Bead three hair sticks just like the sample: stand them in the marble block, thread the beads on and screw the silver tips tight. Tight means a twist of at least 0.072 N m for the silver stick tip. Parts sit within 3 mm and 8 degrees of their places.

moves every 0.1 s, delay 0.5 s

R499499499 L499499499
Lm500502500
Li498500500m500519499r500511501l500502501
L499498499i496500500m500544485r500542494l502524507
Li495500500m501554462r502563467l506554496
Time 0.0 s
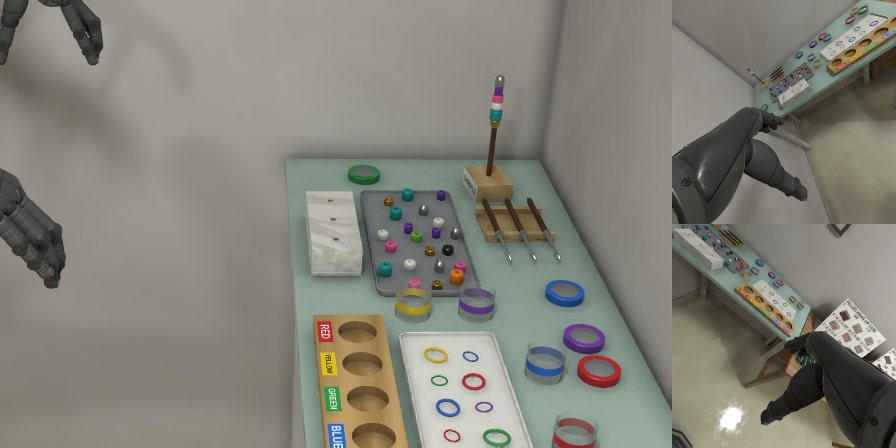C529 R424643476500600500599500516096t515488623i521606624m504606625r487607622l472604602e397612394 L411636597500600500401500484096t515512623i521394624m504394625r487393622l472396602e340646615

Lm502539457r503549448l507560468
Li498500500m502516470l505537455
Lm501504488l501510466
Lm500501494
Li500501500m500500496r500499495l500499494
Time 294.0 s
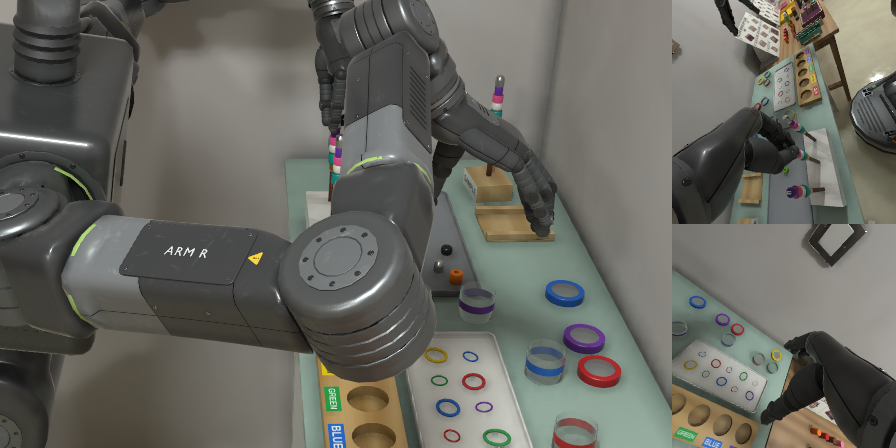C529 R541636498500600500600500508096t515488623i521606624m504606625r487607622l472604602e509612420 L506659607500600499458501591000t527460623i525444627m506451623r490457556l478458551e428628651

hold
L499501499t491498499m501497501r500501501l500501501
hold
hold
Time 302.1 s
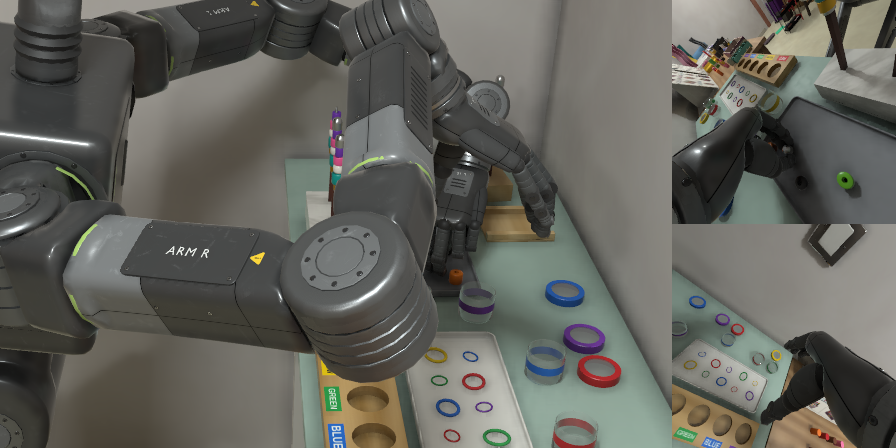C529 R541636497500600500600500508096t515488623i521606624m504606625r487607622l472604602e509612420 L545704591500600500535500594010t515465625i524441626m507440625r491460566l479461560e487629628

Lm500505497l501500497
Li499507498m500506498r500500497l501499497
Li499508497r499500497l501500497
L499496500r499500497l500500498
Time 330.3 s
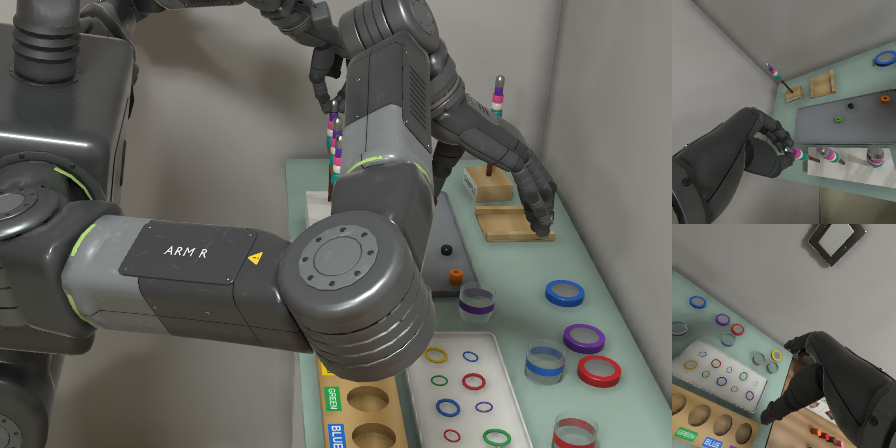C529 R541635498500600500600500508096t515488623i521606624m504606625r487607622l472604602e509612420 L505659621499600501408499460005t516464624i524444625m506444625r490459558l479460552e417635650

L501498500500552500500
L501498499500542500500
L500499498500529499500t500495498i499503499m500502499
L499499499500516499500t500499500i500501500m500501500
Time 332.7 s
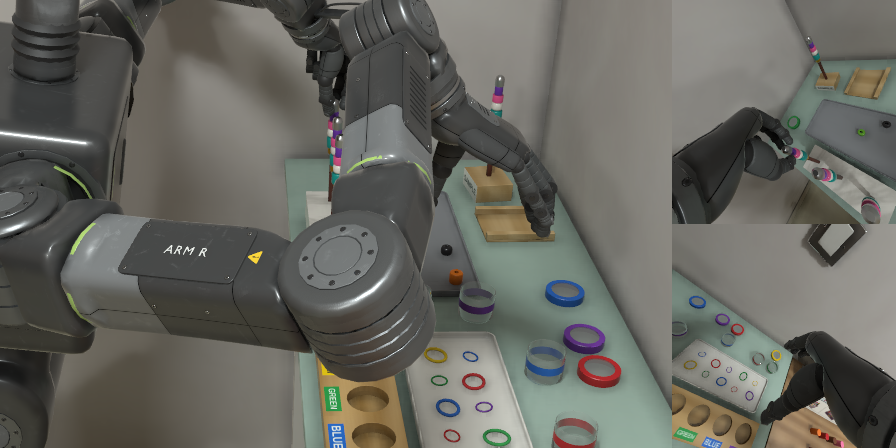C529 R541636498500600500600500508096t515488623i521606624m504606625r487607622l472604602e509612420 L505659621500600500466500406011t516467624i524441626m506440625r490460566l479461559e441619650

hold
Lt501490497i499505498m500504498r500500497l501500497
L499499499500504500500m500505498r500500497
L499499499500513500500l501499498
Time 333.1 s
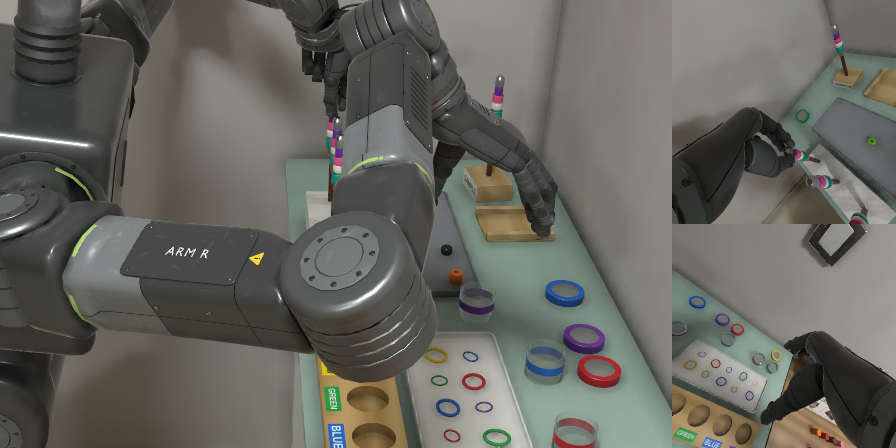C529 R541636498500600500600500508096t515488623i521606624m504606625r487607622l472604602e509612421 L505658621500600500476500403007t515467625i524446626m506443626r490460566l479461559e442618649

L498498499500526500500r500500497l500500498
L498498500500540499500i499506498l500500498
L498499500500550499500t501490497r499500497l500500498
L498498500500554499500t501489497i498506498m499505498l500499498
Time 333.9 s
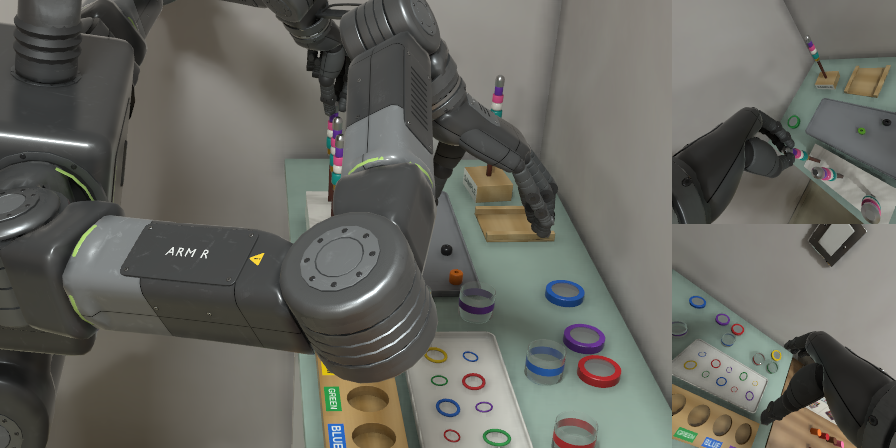C529 R541636498500600500600500508096t515488623i521606624m504606625r487607622l472604602e509612420 L505659621499600500440500420005t515465624i525445626m507444625r491460560l479460554e429627651

L500499500499555500500
L500498500499555500500e509496502
L501498500499555500500r500498499
L501498500499555499500
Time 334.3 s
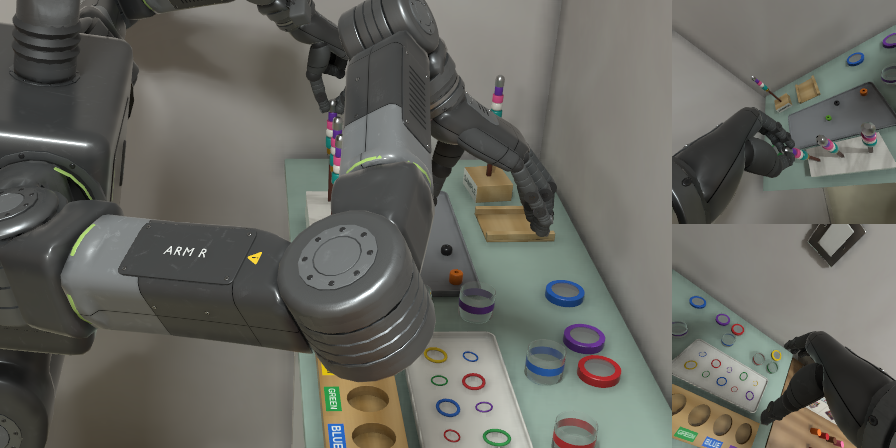C529 R541636498500600500600500508096t515488623i521606624m504606625r487607622l472604602e509612420 L505659621499600501402500482004t515464624i525445626m506444625r490459557l479459552e414638649

L500499499500552499500
L500498499500543499500
L500498499500529500500t501493498i499504498m500503498
L500499499500516500500t500499500i500501500m500501500
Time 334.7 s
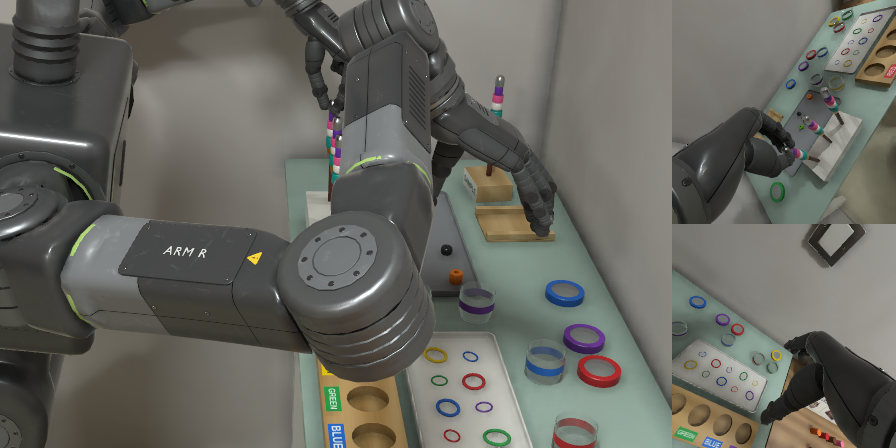C529 R541636498500600500600500508096t515488623i521606624m504606625r487607622l472604602e509612420 L505659621500600501416499554004t515464624i525445626m506444625r490458556l478458551e417637650

L499499499500503500500t500501500i500499500m500499500
L498499499500488500500t500501500i500499500m500498500
L498499499501474500500t500502500i500498500m500498500
L498499499501459500500t500502500i500497500m500497500
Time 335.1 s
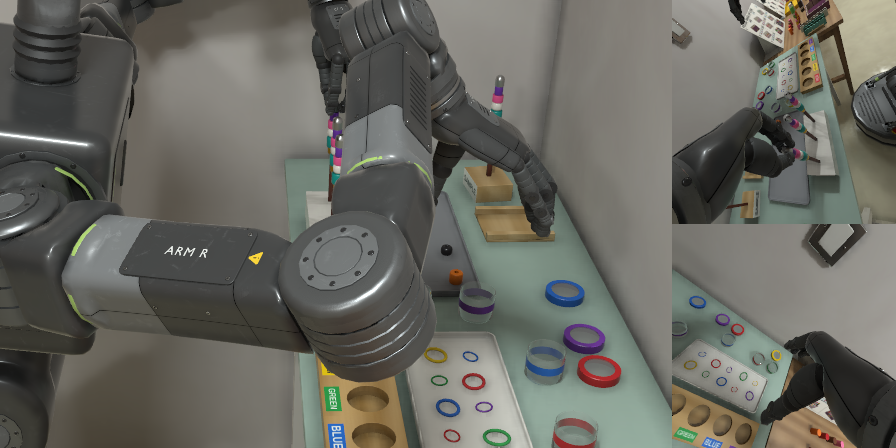C529 R541636498500600500600500508096t515488623i521606624m504606625r487607622l472604602e509612420 L505659622501600500464500593004t515464624i525445626m506444625r490457556l478458551e427629651

L498498499500449500500t500505500i499492500m500494500r500502502l500501502e471526495
L498498498500446500500t500503500m500495500r500501504l500501503
L499498498500445499500r500502507l501503504
L499499498500444500500i500499499l501501505e487509497
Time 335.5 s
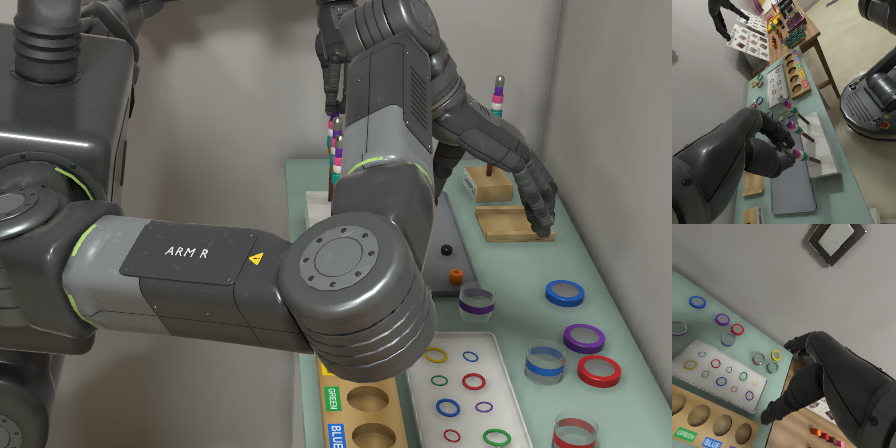C529 R541636498500600500600500508096t515488623i521606624m504606625r487607622l472604602e509612420 L505659622501600500463501593008t516466625i525444626m506442625r490457556l478458551e424630651

L500499498500444500500r500500503
L500498498500445500500r500500502l500500503
L500499498500445500500r500500502
L501499498500444500500l500500502
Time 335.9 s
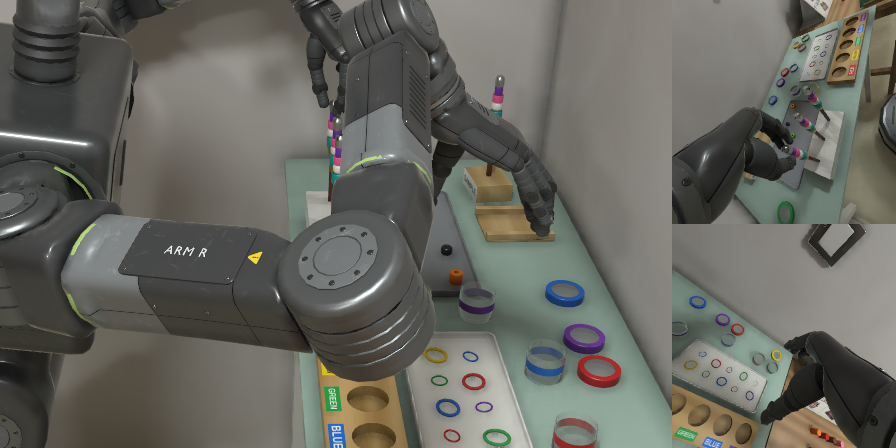C529 R541635498500600500600500508096t515488623i521606624m504606625r487607622l472604602e509612420 L505659622500600501418500558018t515470625i524437626m506437625r490458558l478459553e416637650

L501499498501444500500r500500501
L501499498501445500500r500501501
L500499498501448501500t500495500i500504500m500505500e553465496
L500499498500457501500t500494500
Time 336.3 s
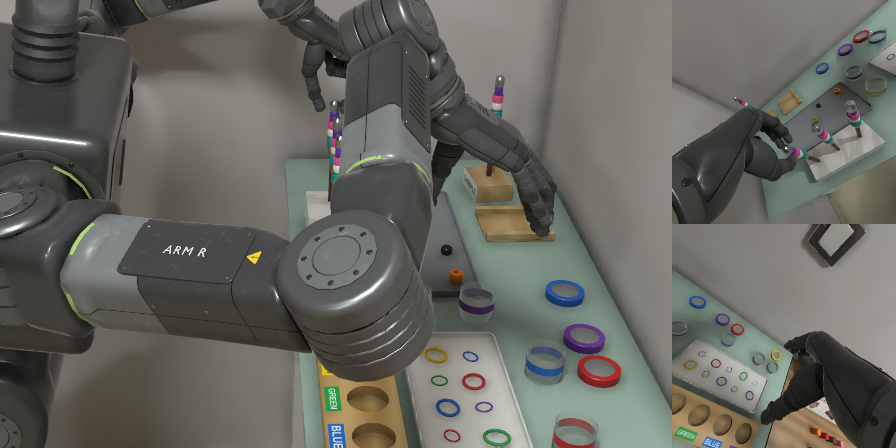C529 R541636497500600500600500508096t515488623i521606624m504606625r487607622l472604602e509612420 L505659621500600500403500478019t515470625i524436625m506436625r490459564l478461558e416636650

L500498499500470501500t499494500i499504500m500505500
L499499499500485501500t499495500i499504500m500505500
Lt500495500i500504500m500505500
Lt500500499i500505500m500501499
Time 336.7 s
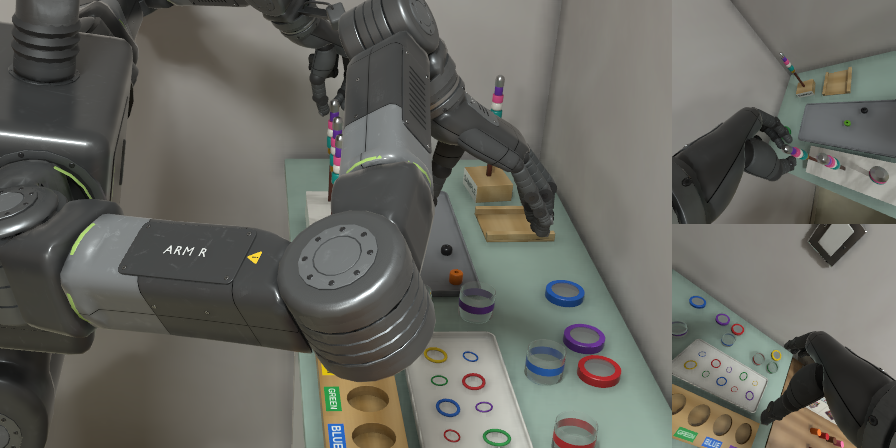C529 R541636498500600500600500508096t515488623i521606624m504606625r487607622l472604602e509612420 L505659621500600500444500417019t515470625i524436625m506436625r490460566l478461560e434623651

Lt501494498i500501499m500502498
Lt501489497i499502499m500504498r500500498l501500498
Lt501487496m500505498r500500497
Lt500492497i499503499m500504498r500500497l501500497
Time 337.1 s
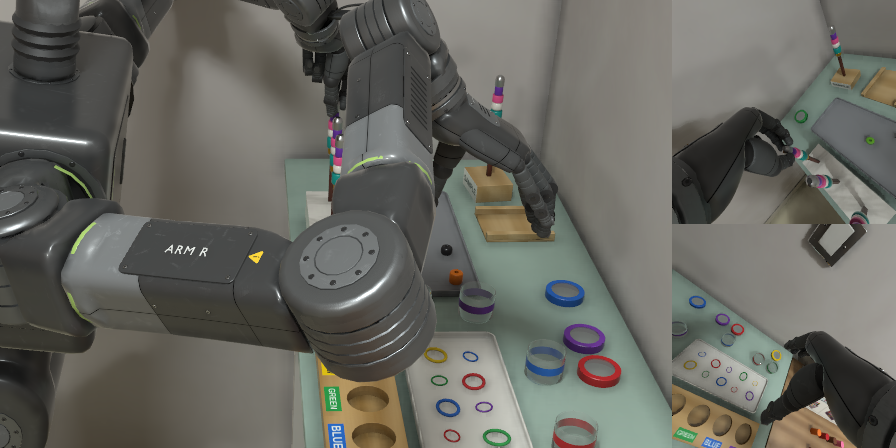C529 R541636498500600500600500508096t515488623i521606624m504606625r487607622l472604602e509612420 L505659621500600500476500403008t515464625i524441625m506442626r490460566l478461560e442618650

L499499499500504500500i499504498m500505498r500500497
L499499499500514500500r500500497l500500498
L498498499500527500500r500500497l500500498
L498498500500541500500
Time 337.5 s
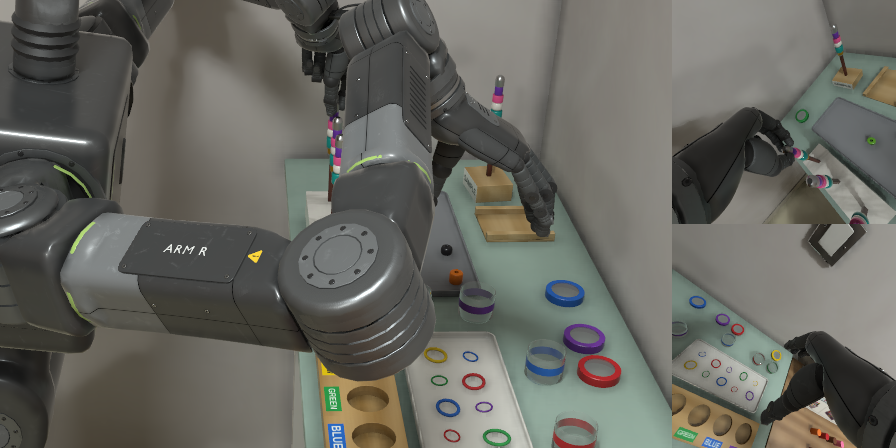C529 R541636498500600500600500508096t515488623i521606624m504606625r487607622l472604602e509612420 L505659621499600500476500403006t515463625i524442625m506443625r490460565l479461559e442618650

L498498500500550499500t500491497r500499497l501499498
L498498500500555499500i499504499l500499498e447538499
L498498500500555499500t500489497i499505499r500499498l500499498
L499498500500555499500m500505498r500499498l500499498e464533494
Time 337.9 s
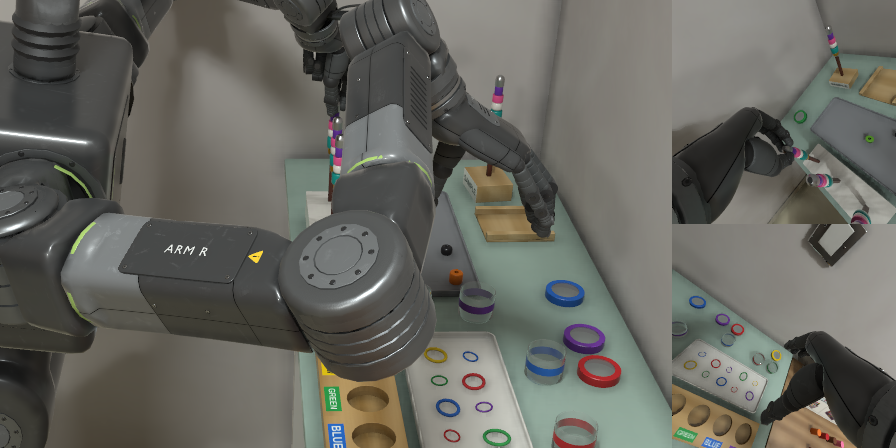C529 R541636498500600500600500508096t515488623i521606624m504606625r487607622l472604602e509612420 L505659621499600500464500407005t515463624i524442625m506443625r490460561l479460556e438621651

L500498500500555499500
L500499500499556499500i499506498r499499499l500499499
L500499500499555500500r499498499e499503500
L500498500499555500500
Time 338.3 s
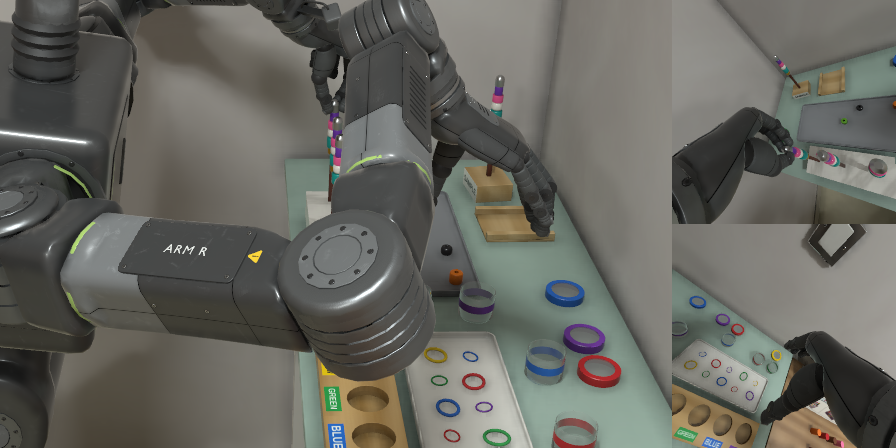C529 R541636498500600500600500508096t515488623i521606624m504606625r487607622l472604602e509612421 L505659621499600501414499449005t516463624i523441625m506443625r490459558l479459553e419634651

L501498500499555500500
L501498500500556499500
L501499499500551499500
L500498499500540499500
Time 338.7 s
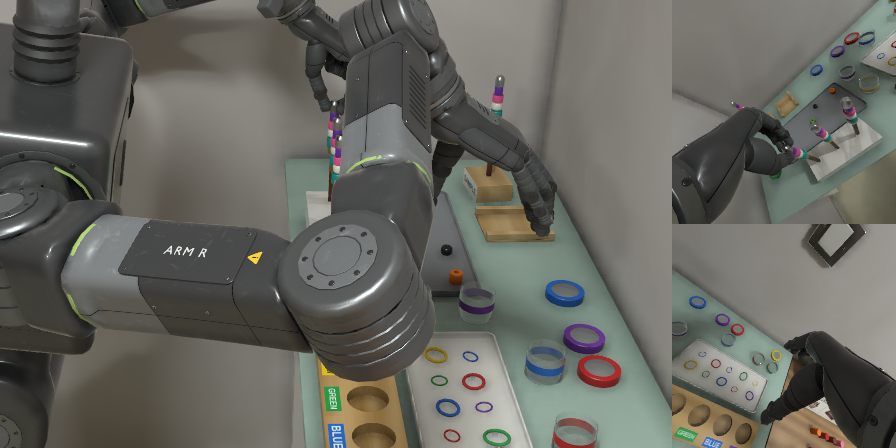C529 R541635498500600500600500508096t515488623i521606624m504606625r487607622l472604602e509612420 L505659621500600501401499512005t516462624i524441625m506443625r490459556l478458551e413639649

L500498499500528500500t499494498i499503499m500503499
L499498499500515500500t500499500i500501500m500501500
L499499499500502500500t500501500i500499500m500499500
L498499499500487500500t500501500i500498500m500498500
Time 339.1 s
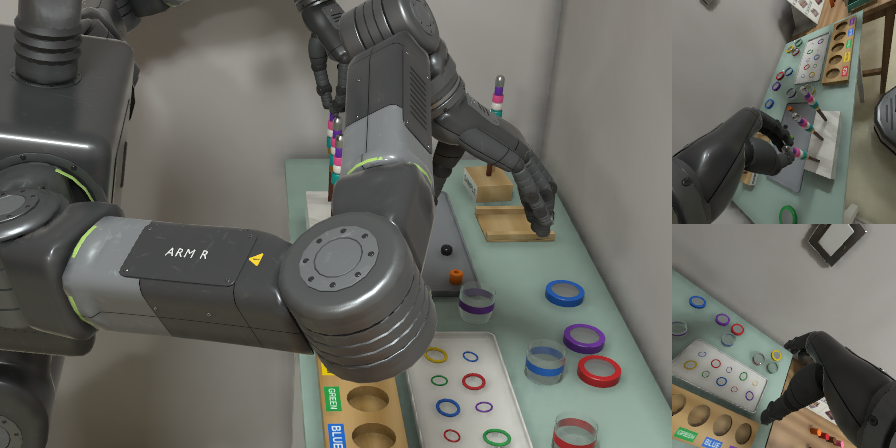C529 R541636498500600500600500508096t515488623i521606624m504606625r487607622l472604602e509612420 L505659622501600500442500582005t516462624i524442625m506443625r490457556l478458551e422632651

L498499499500472500500t500502500i500498500m500497500
L498499499501458500500t500502500i500497500m500497500e472522497
L498499498501449500500t500506500i500495500m500495500r500501502l500501501
L499498498500446500500t499505500i500497500r500502506l501502505e473522495
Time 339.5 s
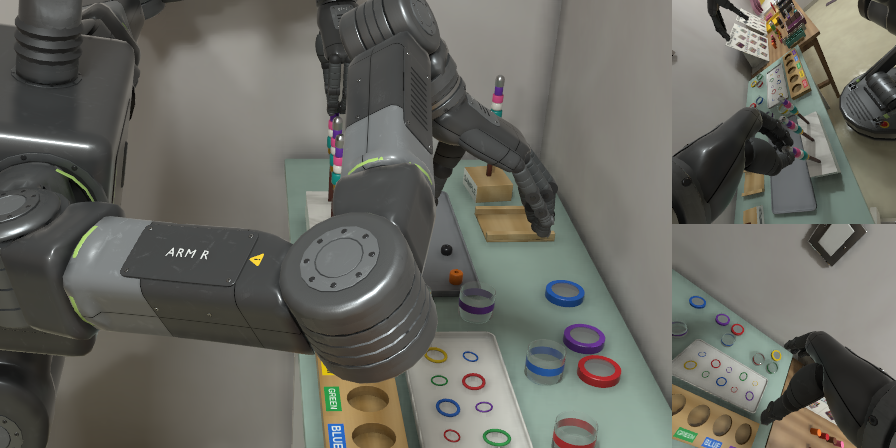C529 R541636498500600500600500508096t515488623i521606624m504606625r487607622l472604602e509612420 L506659622501600500473500596007t516464625i524441626m506443626r490457556l478458551e428628651

L499498498500445500500i500499500r500501505l500501503
L499498498500445500500r500501503l501501505e490509497
L499499498500445500500r500500502l501501504
L500498498500444499500r500500502
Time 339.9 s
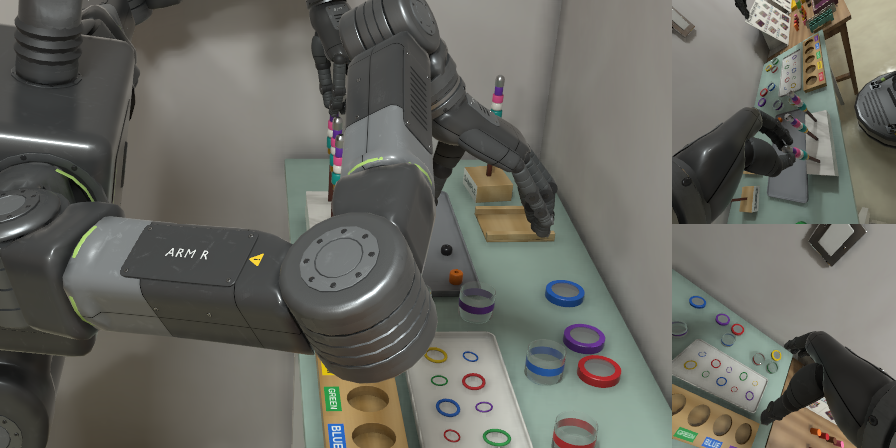C529 R541636498500600500600500508096t515488623i521606624m504606625r487607622l472604602e509613421 L505659622500600501436499576012t516466625i524438626m506439626r490457556l478458551e418636650

L500500498500444500500r500500502l500500502
L501499498500444500500r500500502l500500501
L501499498500445500500r500500502
L501499498501444500500
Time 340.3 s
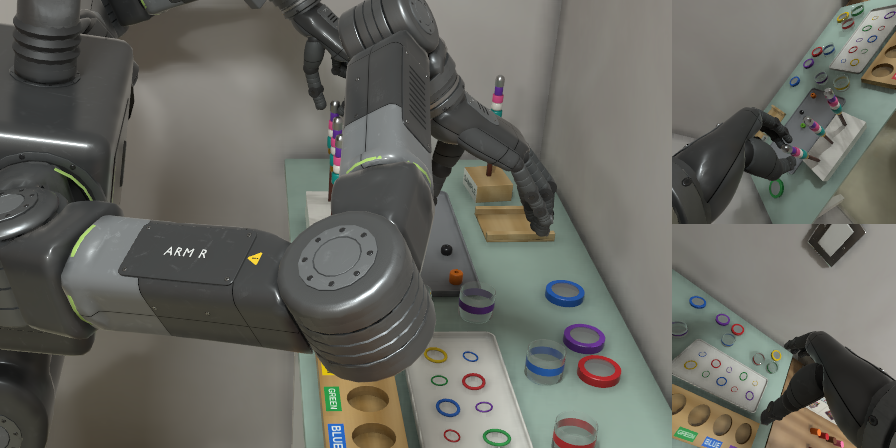C529 R541635498500600500600500508096t515488623i521606624m504606625r487607622l472604602e509612420 L505659621499600501401499513019t515470625i524436626m506436626r490459561l478460556e413639649

L501498498501449501500t500493500i500505500m500506500r500501502
L501498499501458501500e544471493
L500499499500472501500t500493500i500506500m500506500
L499499499500486501500t500494499i500506499m500506499
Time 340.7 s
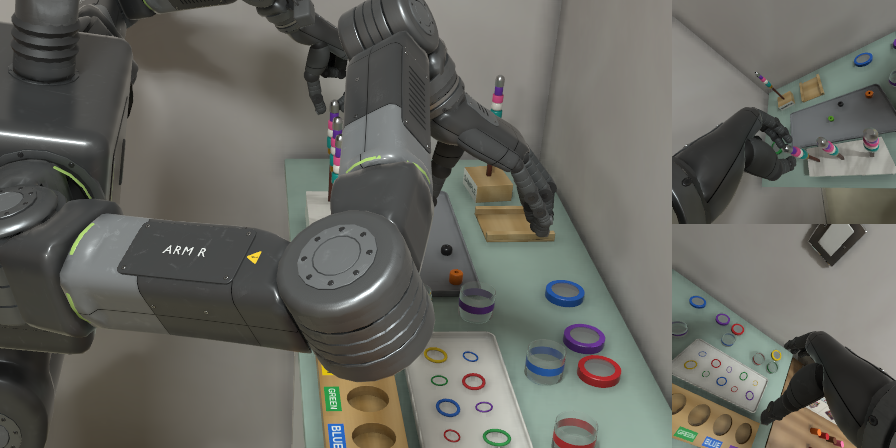C529 R541636498500600500600500508096t515488623i521606624m504606625r487607622l472604602e509612420 L505659621500600500419500442019t515470625i524436626m506436626r490459564l478461559e424629651

L498499499t500499499i500506500m500502499
Lt500495498i499502499m500503498r500500499
Lt501489497i499502499m500504498r500499498l500500499
Lt502485496i499503498m500506498r500500497l501500497
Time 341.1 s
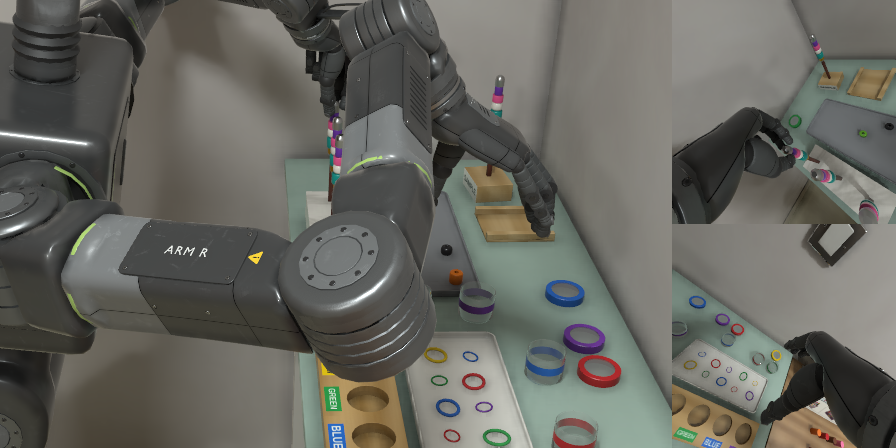C529 R541636498500600500600500508096t515488623i521606624m504606625r487607622l472604602e509612420 L506659621500600500469500405009t515465625i524440626m506441626r490460566l479461559e441618650

Li499505498r500500497
Lt501488496i499506498m499507497r500500497l501499497
L499498499500505500500r500500497
L499498499500515500500r500500497l500500498
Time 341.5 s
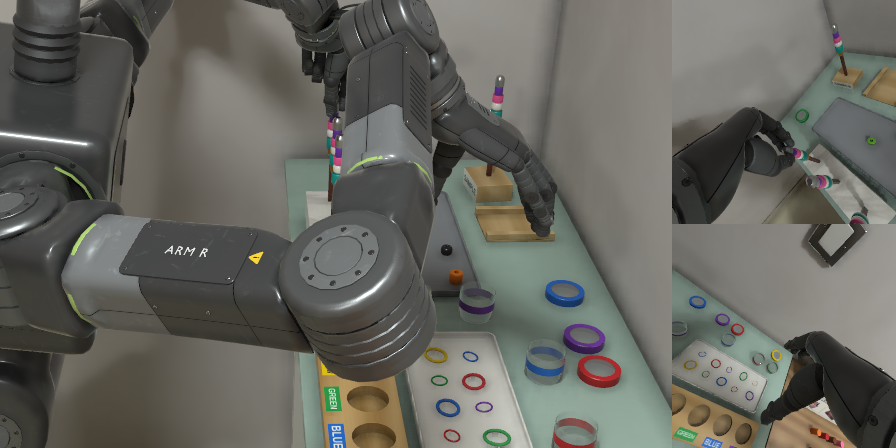C529 R541636498500600500600500508096t515488623i521606624m504606625r487607622l472604602e509612420 L505659621499600500476500403006t515465625i524443626m506443625r490460566l479461559e442618650

L498498499500529500500m500506497r500500497l500500498
L498499499500542499500
L498499500500551499500r500499497l500499498
L498499500500555499500
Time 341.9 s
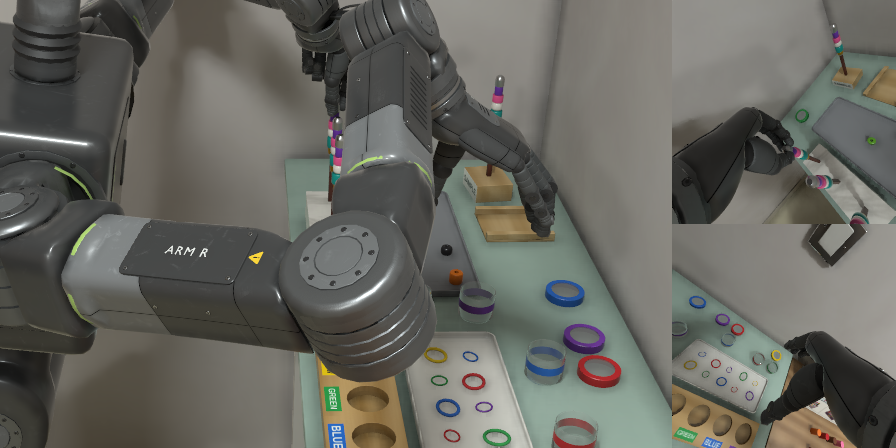C529 R541636498500600500600500508096t515488623i521606624m504606625r487607622l472604602e509612420 L505659621499600500475500403005t515462625i524442626m506443626r490460562l479460556e442618650

L498499500500555499500e455535495
L499498500500556499500t500488496i498507498r500499499l500499499
L500498500500555499500e480522494
L500498500499555500500
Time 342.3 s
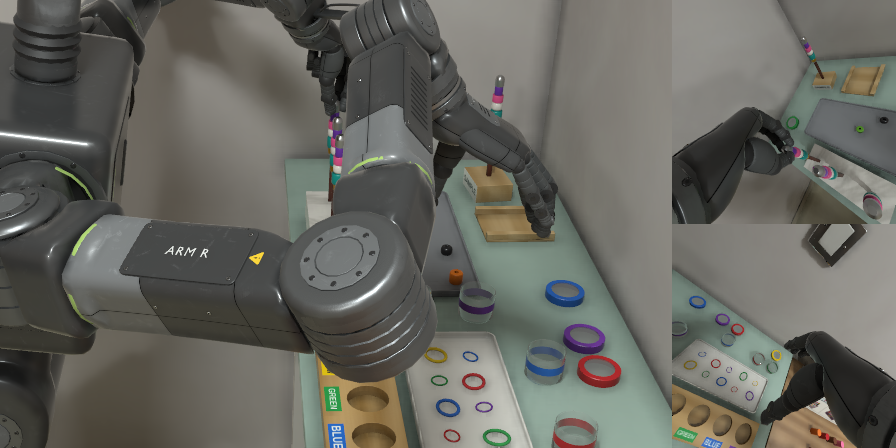C529 R541636498500600500600500508096t515488623i521606624m504606625r487607622l472604602e509612420 L505659621499600500437500423004t516462625i524442626m506443625r490460559l479460553e427627651

L500499500499554500500r499499499
L500499500499555499500
L501498500499556499500
L501499499500556499500
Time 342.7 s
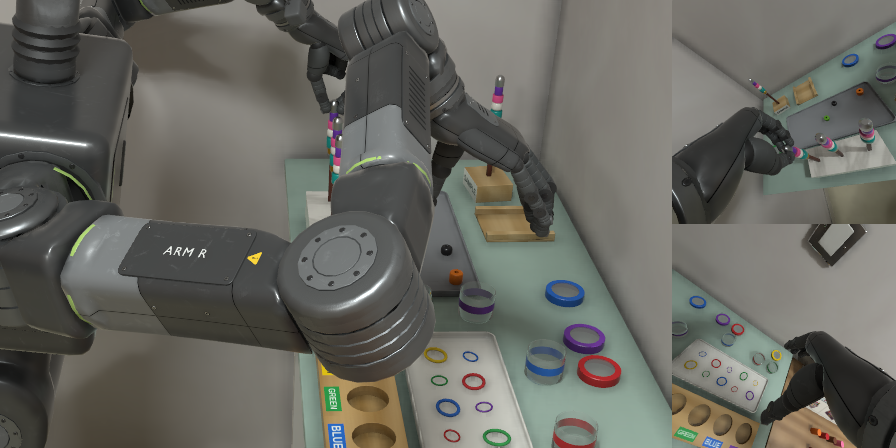C529 R541636498500600500600500508096t515488623i521606624m504606625r487607622l472604602e509612420 L505659621499600501403500477004t516462625i524442626m506443625r490459557l478459552e415637650

L501498499500549499500
L500498499500539500500
L499498499500527500500t499494498i499503499m500503499
L499499499500514500500t500499500i500501500m500501500
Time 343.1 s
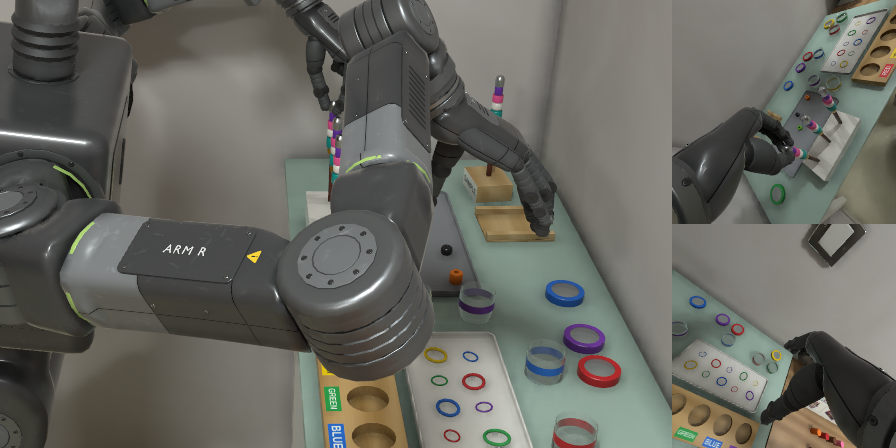C529 R541636498500600500600500508096t515488623i521606624m504606625r487607622l472604602e509612420 L505659621500600500418500557005t516462625i524442626m506443625r490458556l478458551e417636650

L499499499500499500500t500501500i500499500m500499500
L499499499500484500500t500501500i500498500m500498500
L498499499501468500500t500502500i500497500m500497500e477519498
L498499499501453500500t500502500i500497500m500497500
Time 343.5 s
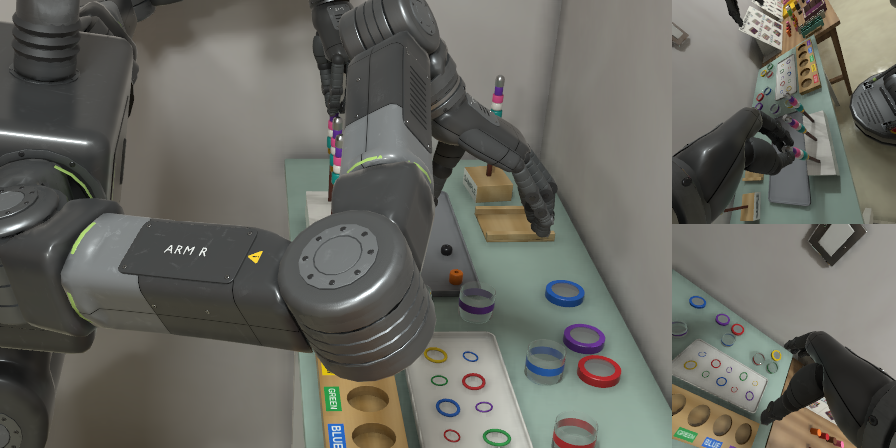C529 R541636498500600500600500508096t515488623i521606624m504606625r487607622l472604602e509612420 L505659622501600500466500594005t516462625i524442626m506443625r489458556l478458551e427628651

L498498498500444500500t500506499i500495499m500494499r500500503l501502502e468528495
L498497498500441500500t499505499i500497499m500496499r500501504l500501503
L499498498500441500500m500498500r501503504l501502505e483515496
L499499498500441500500r500501505l500501503
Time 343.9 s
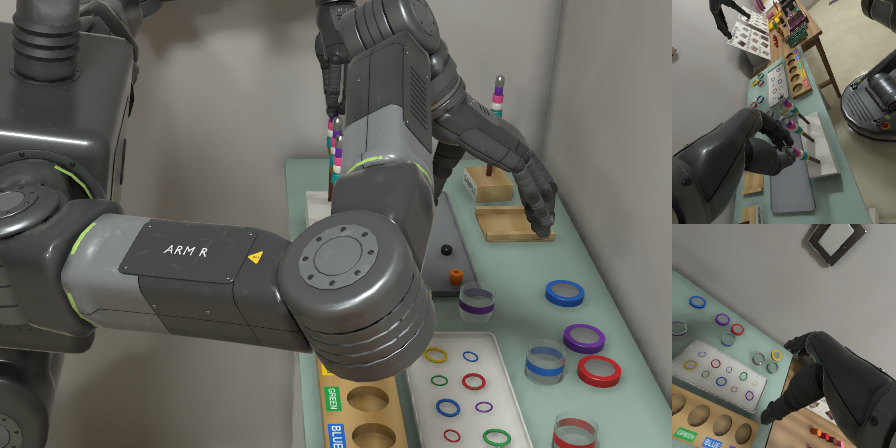C529 R541636498500600500600500508096t515488623i521606624m504606625r487607622l472604602e509612420 L505659621501600500465501594008t516465625i524441626m506442626r489458556l478458551e426629651

L500499498500441499500r500500504l500500503
L500499498500442500500r500499503l500500502
L501499498500442500500r500500502
L501499498501442500500r500500502l501500501
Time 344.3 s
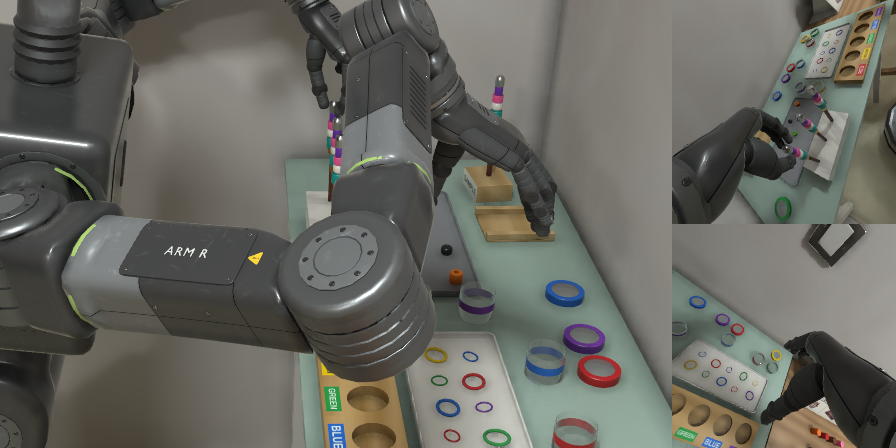C529 R541635498500600500600500508096t515488623i521606624m504606625r487607622l472604602e509612420 L505659621500600501409499541019t515470624i524436625m506436625r490459559l478459554e413639649

L501499498501444500500t500496500i500504500m500505499l501501502
L501498498501455501500e547469497
L500498499501468501500t500496500i500504500m500505500
L499498499501483501500t500496500i500504500m500504500
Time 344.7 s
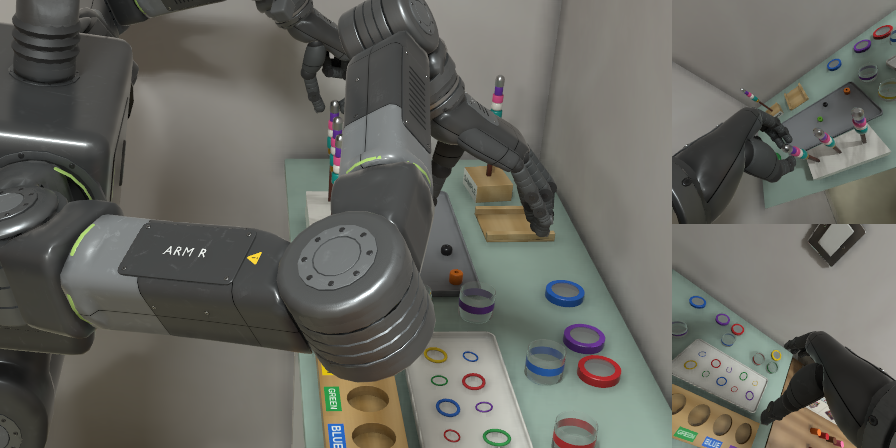C529 R541636498500600500600500508096t515488623i521606624m504606625r487607622l472604602e509612420 L505659621500600500407500464020t515471624i524436625m506436626r490459564l478460558e419633651

L498500499500494501500i500504500m500504500
Lt500496500i500505500m500505500
Lt500499500i499501500m500501500
Lt500494498i499501499m500501499r500500499l500499499
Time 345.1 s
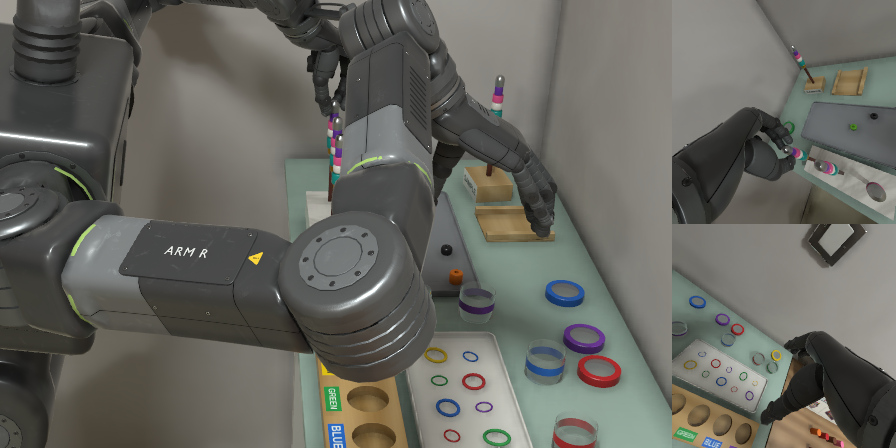C529 R541636498500600500600500508096t515488623i521606624m504606625r487607622l472604602e509612420 L505659621500600500450500413012t515467624i524439625m506441625r490459566l479461560e436622651

L499499499500501500500t501489496i499503498m499503497r500500497l501500497
L499499499500508500500t501489496i499505498l501500497
L499499499500518500500i499506498m500505498r500500497l501500497
L499498499500532500500r500500497l501500497
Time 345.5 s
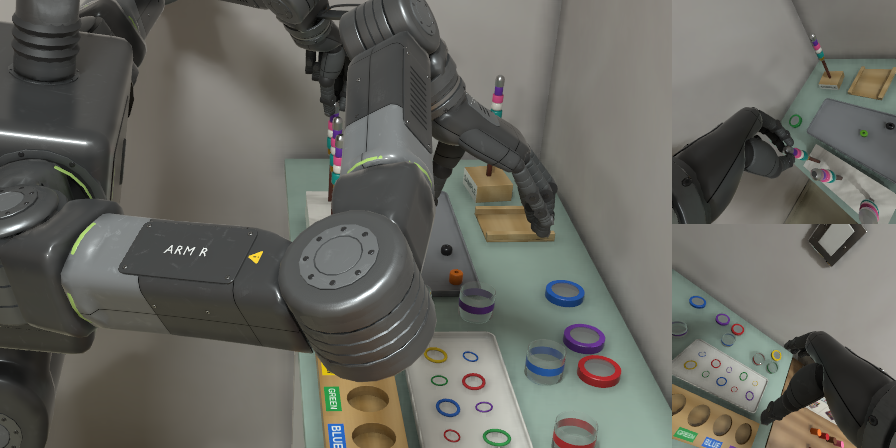C529 R541636498500600500600500508096t515488623i521606624m504606625r487607622l472604602e509612420 L505659621500600500458500409007t515466625i524443626m507445626r490459566l479461560e437621651

L498498499500544500500
L498498500500550499500r500500497l500500498e453535497
L498498500500552499500
L499499500500553499500r500499497l500499498
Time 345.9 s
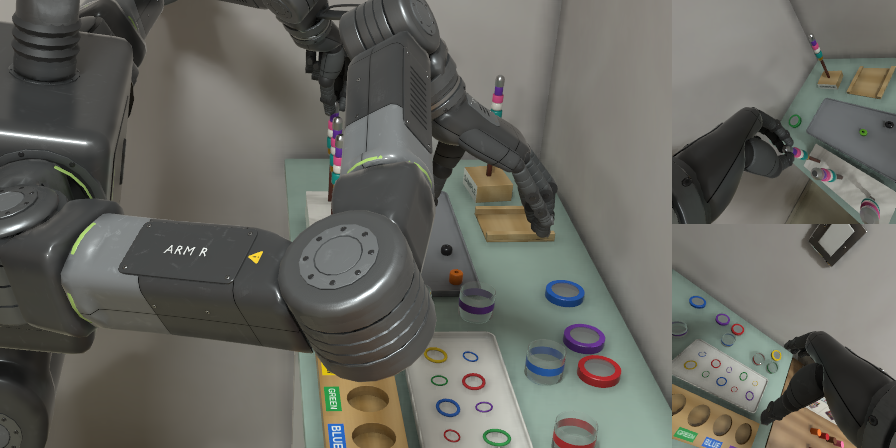C529 R541636498500600500600500508096t515488623i521606624m504606625r487607622l472604602e509612420 L505659621499600500452500412005t515463624i524442625m506444624r490460563l479461557e434623651

L500498500500554500500e480520495
L500499500499553500500
L500498500499553499500r499499499l500499499
L500499500499553499500
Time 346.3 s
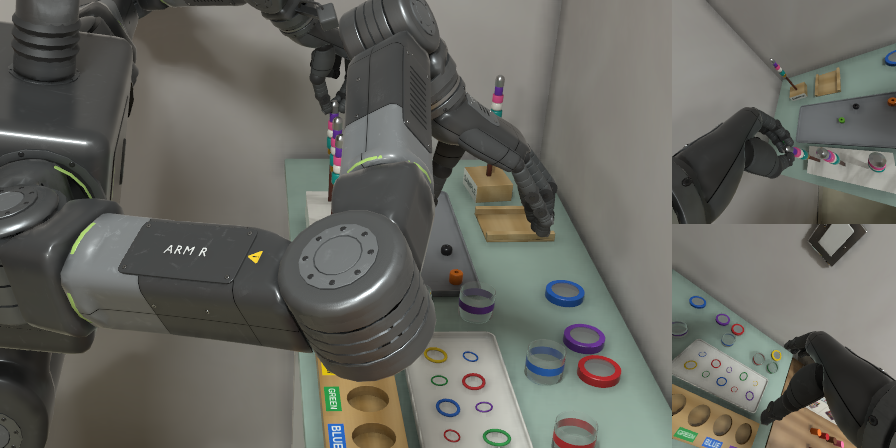C529 R541636498500600500600500508096t515488623i521606624m504606625r487607622l472604602e509612420 L505659621499600501416499445005t516464624i524442625m507444625r490460560l479461554e422631651

L500498499500552499500
L500498499500545500500t500491497r500499499l500499499
L500498499500535500500t500492498i499505499
L500498499500522500500t500497499i500502499m500502499
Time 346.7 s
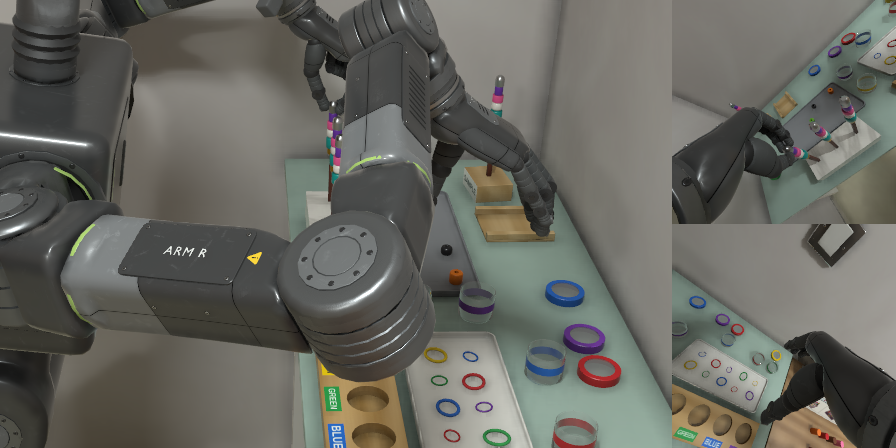C529 R541635498500600500600500508096t515488623i521606624m504606625r487607622l472604602e509612420 L505659621499600501403499523005t516464624i524442625m507445625r490459557l479460552e413639649

Lt500501500i500499500m500499500r500501501l500501501
L499499499500495500500
L498499499500482500500t500501500i500498500m500498500
L498499499500468500500t500502500i500497500m500497500e483518496
